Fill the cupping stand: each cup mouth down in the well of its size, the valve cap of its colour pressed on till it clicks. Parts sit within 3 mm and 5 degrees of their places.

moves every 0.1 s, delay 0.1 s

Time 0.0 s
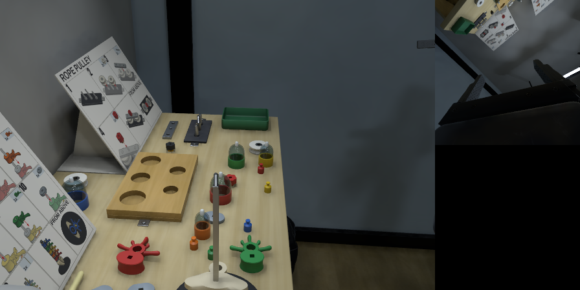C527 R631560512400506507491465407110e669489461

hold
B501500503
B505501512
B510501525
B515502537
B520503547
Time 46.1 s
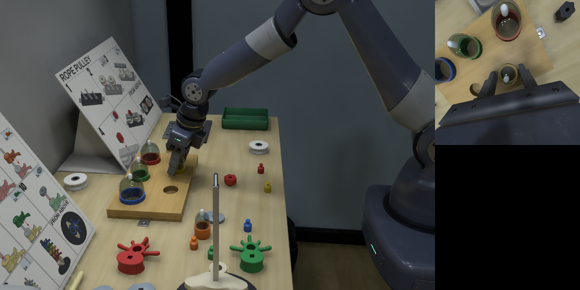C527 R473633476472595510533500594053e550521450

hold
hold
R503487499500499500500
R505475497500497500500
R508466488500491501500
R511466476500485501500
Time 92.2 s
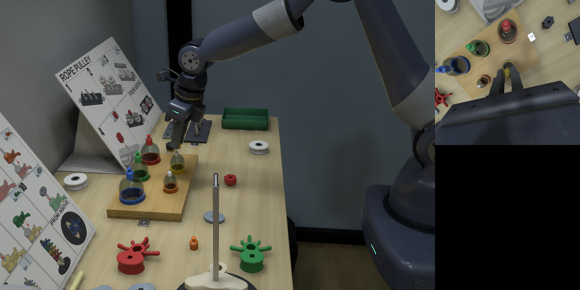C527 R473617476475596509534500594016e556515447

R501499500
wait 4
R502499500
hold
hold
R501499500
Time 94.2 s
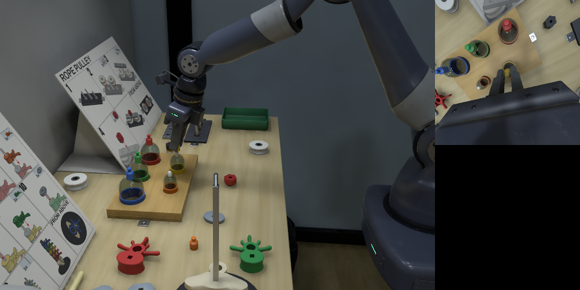C527 R473619476475596509534500594016e555516447

R501505500
R501505500
R501505500
R501505500
R501505500
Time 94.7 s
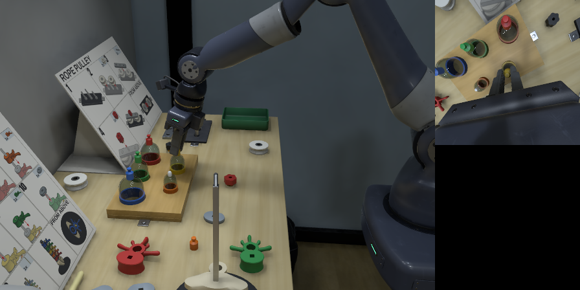C527 R473622476475596509534500594016e554517448

R501506500
R501507500
R500499500500500500500
R501499500
hold
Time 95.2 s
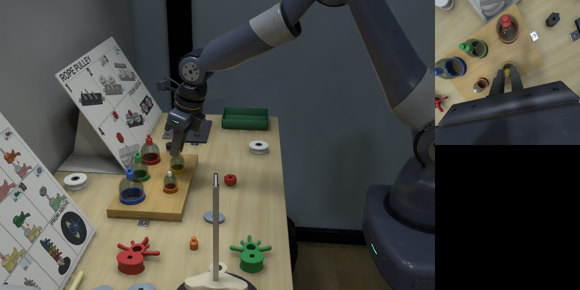C527 R473622476474596509534500594016e554517448

hold
hold
hold
R501499500500500500514
hold
hold
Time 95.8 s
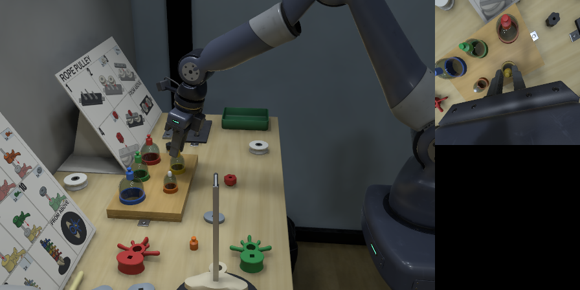C527 R473622476474596509534500594026e554517448

hold
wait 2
R502489498500498500500
R505479492500496500500
R508479476500493501500
R510485459500490502503
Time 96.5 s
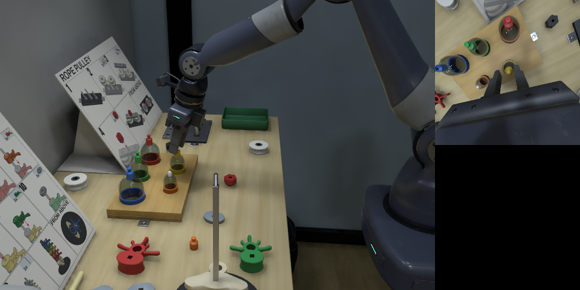C527 R474618475474596508532500595030e556515447

R510493450500489502500
R510499447500488501500
R510503447500488501500
R510504448500488502500
R510505447500488502500
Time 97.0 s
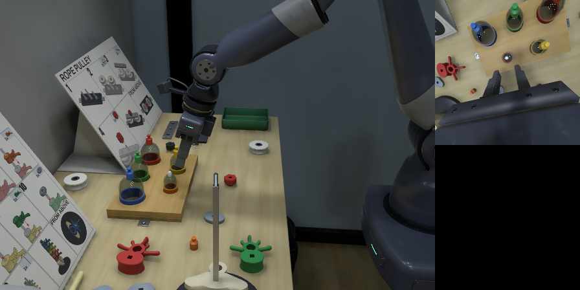C527 R479615449470595503511500599033e564508436

R510505447500487502500
R510508449500488502500
R509511452500489501500
R508514459499492501500
R506517468499496501500
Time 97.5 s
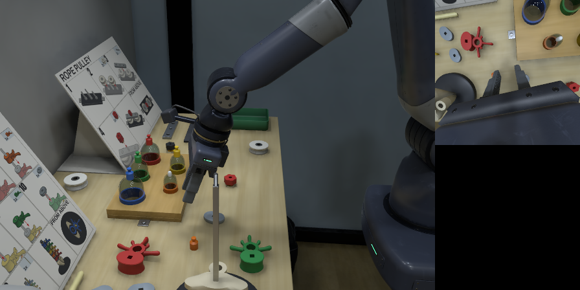C527 R484619421467594497489499599033e566507426

R505519480
R503518490
R501510497
R501503500
hold
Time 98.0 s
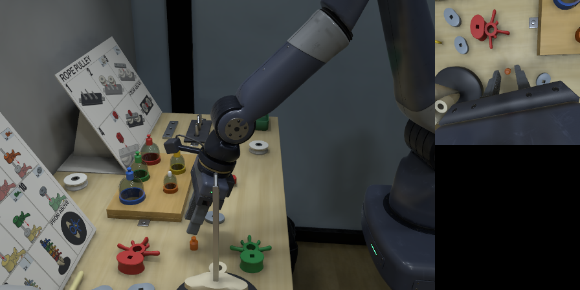C527 R486628410466594496486499599033e562509422

hold
hold
hold
R500499501
hold
R500500501
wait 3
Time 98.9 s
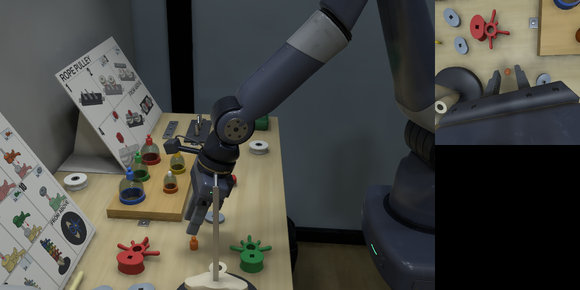C527 R486628411466594495486500599033e561510422

R502506500
R502513498
R502518498500499500500
R502520498
R502517499
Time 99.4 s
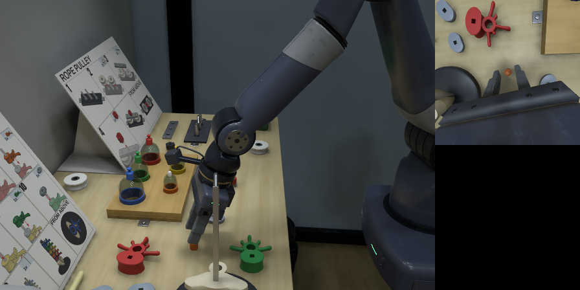C527 R486634410467594495485500599033e558512421

R501513500
R501506500
hold
hold
R501499501500500500475
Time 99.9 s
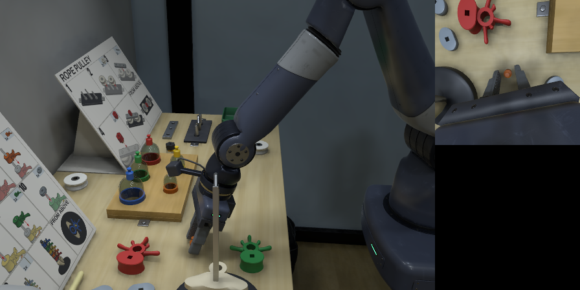C527 R487639410466594495485499599033e554514420

hold
hold
hold
hold
hold
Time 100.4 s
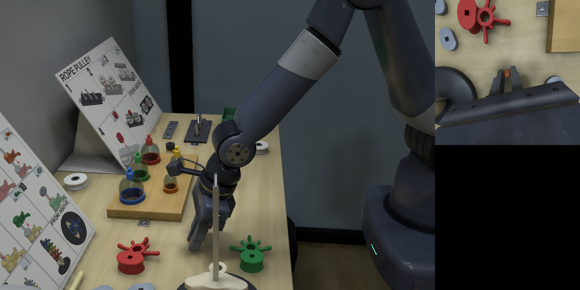C527 R487639410467594495485499599016e554514420

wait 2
R500489500
R500477501500501500500
R499465507500505500500
R496459515500508500500
R492462527500509500500
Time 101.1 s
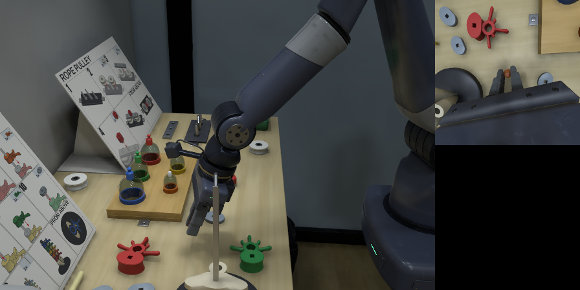C527 R486625412466594497491500600016e563509422

R488470537500510500500
R485479544500510500500
R484487548500510500500
R483494549500510500500
R483497549500510500500
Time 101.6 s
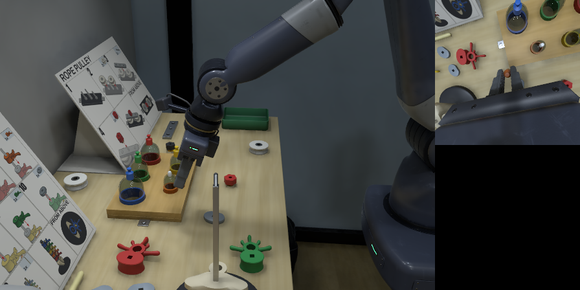C527 R478615433467594502508500600016e565507429

R486499543501508500500
R488501537501506501500
R492504526
R495507517
R498504508
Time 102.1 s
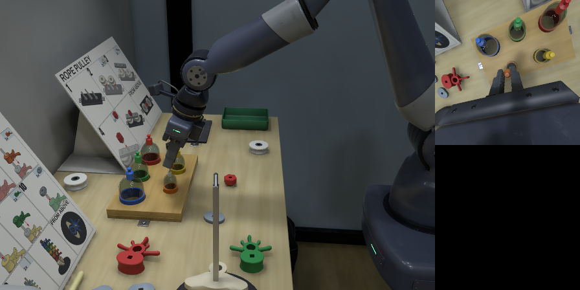C527 R471617452467594506518500598016e559511437

R500501503
hold
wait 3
R501499499
hold
hold
